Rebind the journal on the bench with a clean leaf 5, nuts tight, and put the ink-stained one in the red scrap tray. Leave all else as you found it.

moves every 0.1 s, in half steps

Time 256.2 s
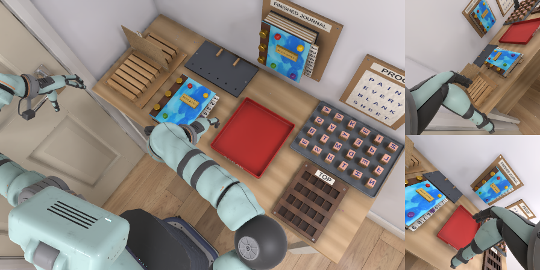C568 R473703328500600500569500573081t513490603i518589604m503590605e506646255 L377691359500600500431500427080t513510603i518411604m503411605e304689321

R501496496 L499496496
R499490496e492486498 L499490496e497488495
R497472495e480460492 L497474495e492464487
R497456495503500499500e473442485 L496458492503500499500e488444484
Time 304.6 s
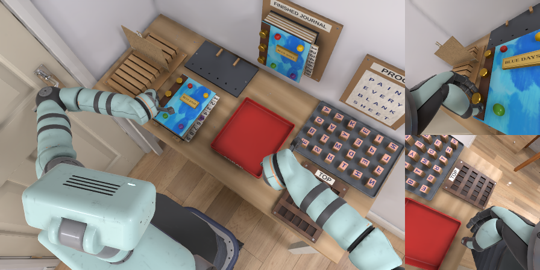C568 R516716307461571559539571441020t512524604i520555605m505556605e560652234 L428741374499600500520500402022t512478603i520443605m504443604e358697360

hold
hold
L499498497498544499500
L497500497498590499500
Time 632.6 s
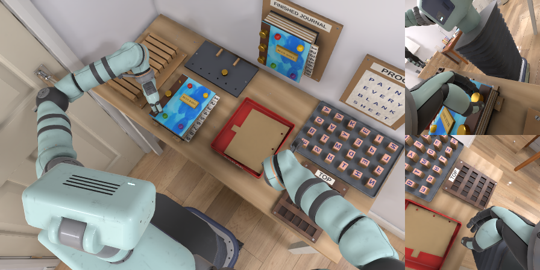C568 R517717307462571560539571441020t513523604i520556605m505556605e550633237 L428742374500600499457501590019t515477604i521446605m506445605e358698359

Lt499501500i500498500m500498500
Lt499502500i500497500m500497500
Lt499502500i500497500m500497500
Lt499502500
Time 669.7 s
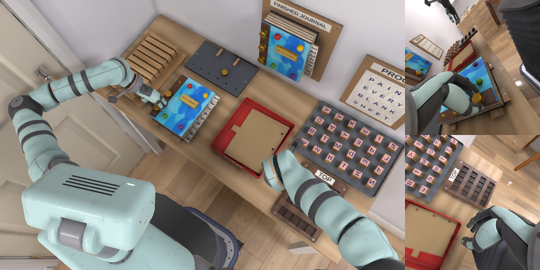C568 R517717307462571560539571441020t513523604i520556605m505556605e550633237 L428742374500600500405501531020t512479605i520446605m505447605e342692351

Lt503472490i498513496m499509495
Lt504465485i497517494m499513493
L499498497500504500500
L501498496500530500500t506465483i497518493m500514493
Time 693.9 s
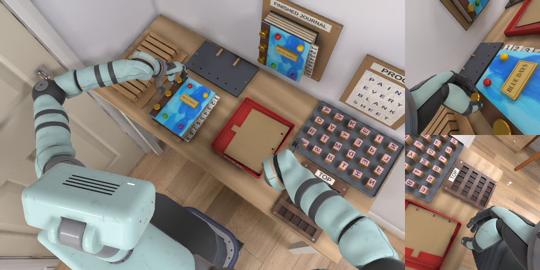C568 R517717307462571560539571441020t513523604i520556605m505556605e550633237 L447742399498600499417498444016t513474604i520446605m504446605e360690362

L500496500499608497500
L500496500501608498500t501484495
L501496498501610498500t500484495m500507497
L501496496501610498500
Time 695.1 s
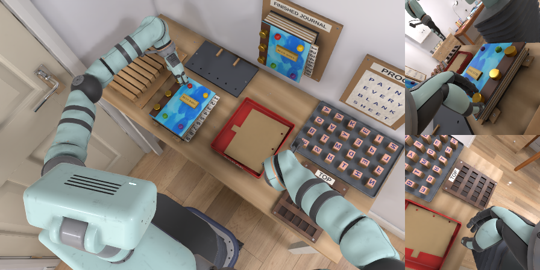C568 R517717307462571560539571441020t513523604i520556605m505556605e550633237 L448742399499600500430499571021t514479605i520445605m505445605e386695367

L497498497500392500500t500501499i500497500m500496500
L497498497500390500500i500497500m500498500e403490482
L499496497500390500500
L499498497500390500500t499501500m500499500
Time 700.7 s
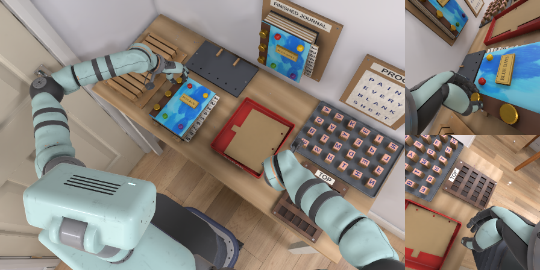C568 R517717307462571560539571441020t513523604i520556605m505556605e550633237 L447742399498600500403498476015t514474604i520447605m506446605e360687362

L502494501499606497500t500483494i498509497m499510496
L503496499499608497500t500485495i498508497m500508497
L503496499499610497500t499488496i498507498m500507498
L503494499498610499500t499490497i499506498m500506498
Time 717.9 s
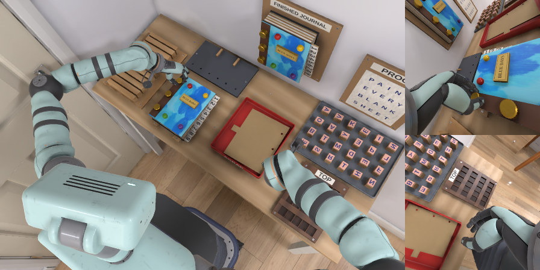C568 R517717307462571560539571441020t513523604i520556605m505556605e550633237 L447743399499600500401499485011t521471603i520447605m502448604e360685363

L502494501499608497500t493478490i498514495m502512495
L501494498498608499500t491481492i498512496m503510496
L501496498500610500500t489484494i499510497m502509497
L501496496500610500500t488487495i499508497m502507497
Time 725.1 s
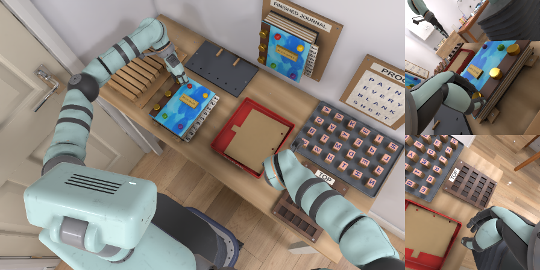C568 R517717307462571559539571441020t513523604i520556605m505556605e550633237 L448743399501600499438501579013t524474603i518447605m506450604e384694367

L497498495501566503500t492465481m500514492
L495498494501538503500t490466482i497519492m497513493
Lt489468485i493513495m496513494
Lt490472488i493510497m498511495
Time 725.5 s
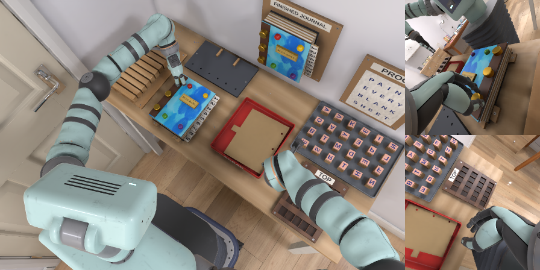C568 R517717307462571560539571441020t513523604i520556605m505556605e550633237 L447743399500600500458500591013t517475604i522449605m504448605e393693367

Lt492474489
Lt496483494i498508497m500508496
Lt500496499i500503499m499503499
Lt501500500i501500500m499500500
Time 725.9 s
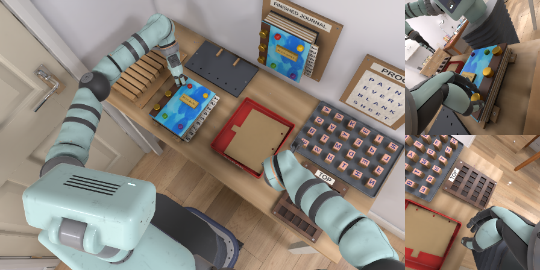C568 R517717307462571560539571441020t513523604i520556605m505556605e550633237 L447743399500600500458500591015t517476604i521448605m504448605e393693367

Lt501501500i501499500m500499500
Lt500501500i501498500m500498500
Lt500501500i500497500m500497500
Lt499504500i500493500m500494500
Lt496504500i500492500m501496500
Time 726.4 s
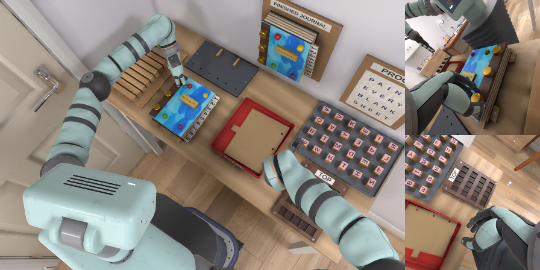C568 R517717307462571560539571441020t513523604i520556605m505556605e550633237 L447743399500600500459500591023t517480604i522445605m504443605e394693367

Lt496503500i499492500m501497500
Lt497500500i498493500
L499498497500486500500t498499500i498495501
L499496497500444500500e443500501
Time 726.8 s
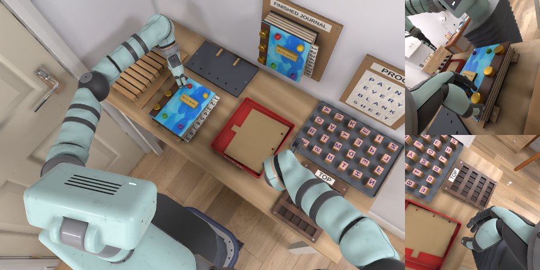C568 R517717307462571560539571441020t513523604i520556605m505556605e550633237 L448743399499600500449500586029t513481604i520437605m505441605e392693367

L499496497502408501500i500502500
L496494499502394501500i500504500
L497494497501404498500
L499494497499446496500
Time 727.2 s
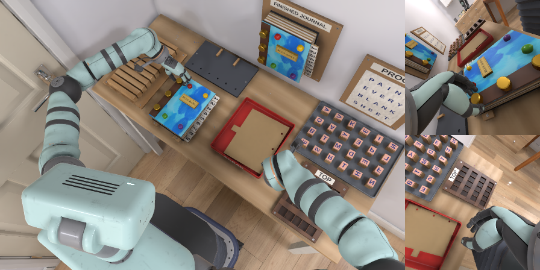C568 R517717307462571560539571441020t513523604i520556605m505556605e550633237 L447742399499600500406499534027t513481604i520440605m505441605e371692365

L501496498499484496500
hold
L501498498500500500500t500497500i500504500m501503500
Lt500491500i500505500m501504500
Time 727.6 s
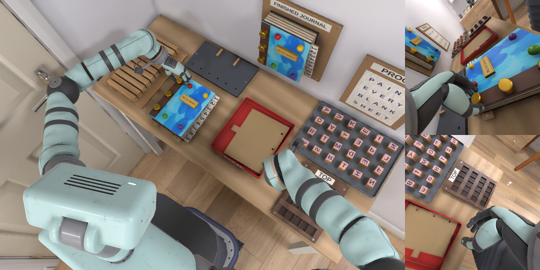C568 R517717307462571559539571441020t513523604i520556605m505556605e550633237 L448743399500600500405500531024t513479604i520443605m505442605e369692364

Lt500496500i500505500m500504500
Lt500501500i500505500m500504500
Li500505500m499500500
Lt501486496i499505498m500505498
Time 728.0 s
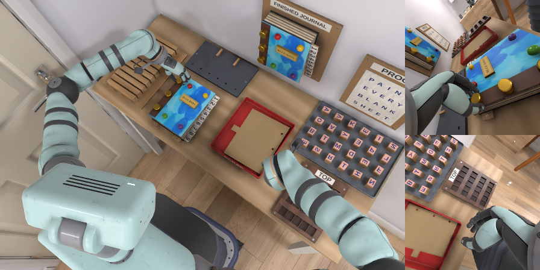C568 R517717307462571560539571441020t513523604i520556605m505556605e550633237 L447743399500600500405500531020t513479605i520447606m505445605e369692364

Lt503469488i498513495m499512494
Lt504467486i498514494m499514494
L501496498500508500500t503472488i498513495m500511495
L501496498500536500500t503470486i498515494m500513494
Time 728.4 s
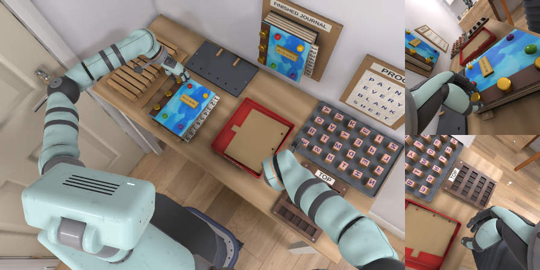C568 R517717307462571560539571441020t513523604i520556605m505556605e550633237 L447743399500600499407500537015t514475604i520447605m505447604e369693365

L501496496500562500500t503469486i497516494
L501498496500572500500t502466483i497519492m500515493
L501498496502572501500t501463479i497520491m500517491
L501498496502572501500t499462478i497521490m500517491
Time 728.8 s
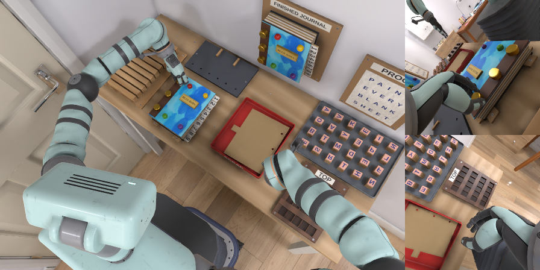C568 R517717307462571559539571441020t513523604i520556605m505556605e550633237 L448743399500600500438500579013t520474604i524449604m507447604e383694367

L499498496501564503500t496463478i495519491
L497498495501538503500t495464480i492514494m497515493
Lt495466482i493514494m496514493
Lt495468484i496515494
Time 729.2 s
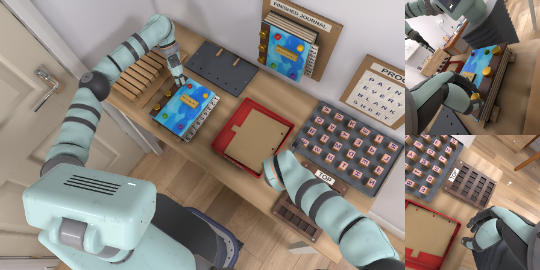C568 R517717307462571560539571441020t513523604i520556605m505556605e550633237 L447743399500600500458500591013t517474604i520448605m504447604e393693367

Lt496470485
Lt497479492i499510497m501510496
Lt500495498i500502499m501502499
Lt501501500i500499500m500499500
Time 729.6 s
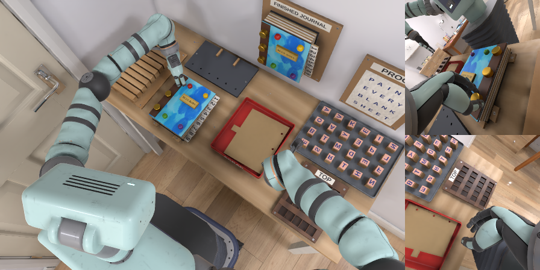C568 R517717307462571560539571441020t513523604i520556605m505556605e550633237 L447743399500600500458500591015t517475604i520447605m504447604e393693367

Lt500501500i500499500m500498500
Lt500501500i500498500m500498500
Lt500501499i500497500m500497500
Lt499505499i500494500m500495500
Lt496505500i500493501m501497501
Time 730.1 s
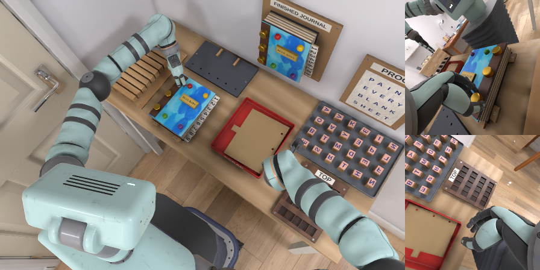C568 R517717307462571560539571441020t513523604i520556605m505556605e550633237 L447743399499600500458500591022t517478604i520445604m504443604e394693367

L501496498500486500500i500492501
L499496497500444500500t497501501i500493501e441502500
L497498497500408500500t498499500
L495496496501394498500i500502500
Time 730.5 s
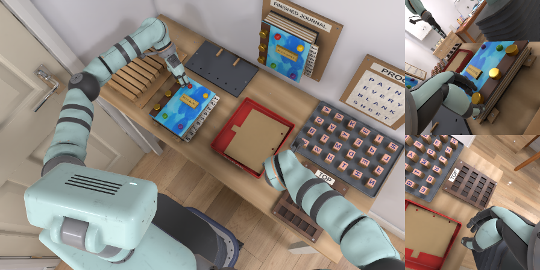C568 R517717307462571560539571441020t513523604i520556605m505556605e550633237 L448743399498600500428499569030t513482604i520437605m505441605e381693367

L497494497501404498500i500504500
L499494497501446498500
hold
L503498499499498497500
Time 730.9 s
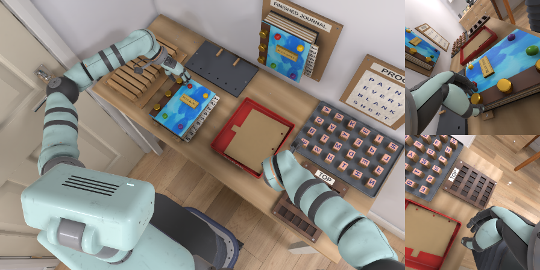C568 R517717307462571560539571441020t513523604i520556605m505556605e550633237 L447742399499600500405499531027t513481604i520441605m505441605e369692365

Lt500497500i500504500m500504500
Lt500492500i500505500m500505500
Lt500491500i500505500m501500500
Lt500502500i500506500m500500499
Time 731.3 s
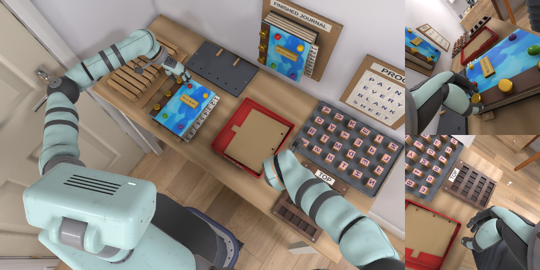C568 R517717307462571560539571441020t513523604i520556605m505556605e550633237 L447742399500600499405500531022t513478605i520445605m505441606e369693364

Lt500499500i500504500m500502499
Lt502484495i499507497m499509497
Lt504468487i497515494m499516494
Lt506458476i496521490m499520490
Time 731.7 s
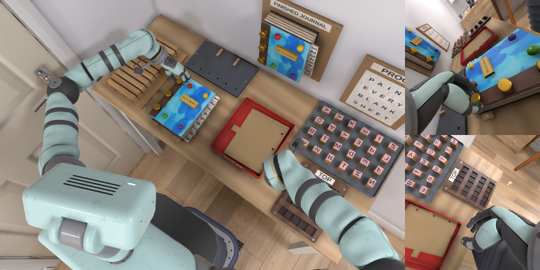C568 R517717307462571560539571441020t513523604i520556605m505556605e550633237 L447743399500600499405500531016t513476604i520447605m505446604e369693364

L501496498502508501500
L501496498502536501500t504463480i495519492m500517492
L503496497500562500500t505461477m499520490
L503498497500572500500t503463478m499520490
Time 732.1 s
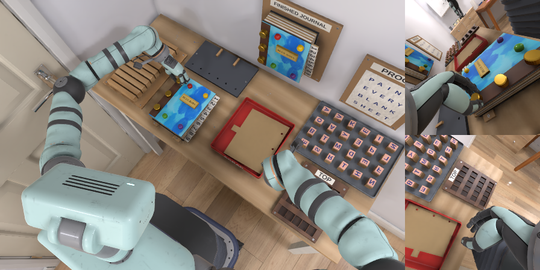C568 R517717307462571560539571441020t513523604i520556605m505556605e550633237 L447743399500600500416500554014t516474604i519449605m508446604e375694366

L502498501500572500500t501464481i498518492m496518492
L503498503500572500500t500467483i500517493m498516492
L505498504502564501500t498468483i501518492
L506498502502536501500t495471485
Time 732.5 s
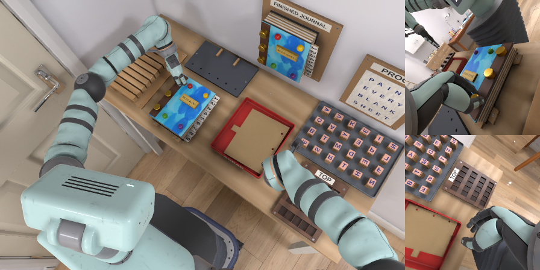C568 R517717307462571560539571441020t513523604i520556605m505556605e550633237 L447743399500600499454501589009t522471603i518449605m504448604e391694367

L502498501501512503500t491473486i499516493m501514493
Lt488475488i496513495m500513494
Lt487477489i496511496
Lt495484494i498508497m500508496
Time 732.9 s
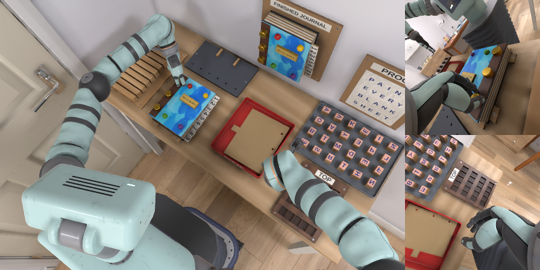C568 R517717307462571560539571441020t513523604i520556605m505556605e550633237 L447743399500600500458500591009t522470603i520450605m504448604e393693367

Lt498496499i500502499m500502499
Lt501501500i501500500m501500500
Lt500502500i501499500m500499500
L501498498t499502500i501499500m500498500
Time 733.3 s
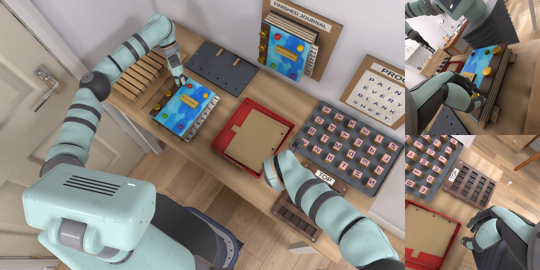C568 R517717307462571560539571441020t513523604i520556605m505556605e550633237 L447743399499600500458500591012t525472603i521448605m505446604e394693367

L501498498t498502500i500498500m500497500
Lt495507500i500494500m500494500
Lt491509501i500492500
Lt490509502i499492501m501498501
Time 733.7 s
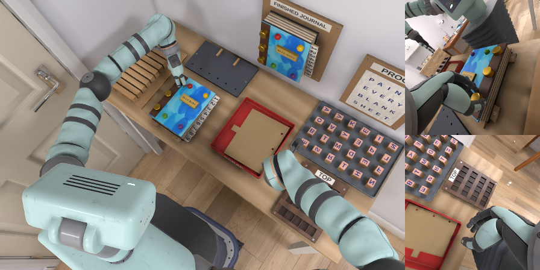C568 R517717307462571560539571441020t513523604i520556605m505556605e550633237 L447743399499600500458500591022t521478603i521444604m505441604e394693367

Lt492504501i498493501
L499496497500486500500t496500500
L499498497500444500500t498498500i498496501e441500500
L497496497500408500500i500501500
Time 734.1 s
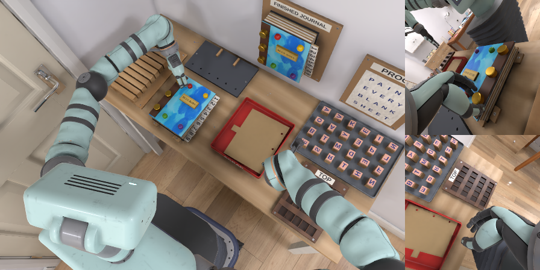C568 R517717307462571560539571441020t513523604i520556605m505556605e550633237 L448743399499600500442499582029t513481604i519438605m506441605e388693367

L495494496501394498500i500503500
L497494497501404498500i501503500
L501496498501446498500
L503496499
